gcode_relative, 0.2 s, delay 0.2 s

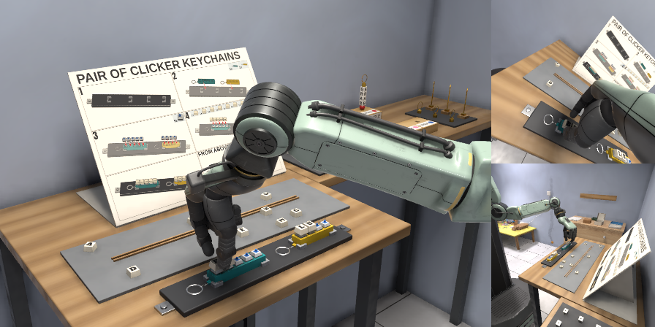R 474 329 59, -4 -3 -100, 100 3 -4, 11, tips 20 35 149, 20 78 150, 8 51 87, -14 49 79. Base. Camera -148 647 486, 80 -47 -38, -51 -86 0

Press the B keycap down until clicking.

G91 G1 X9.3 Y-0.4 Z0.3 A0.0 B0.0 C0.0 S10.3
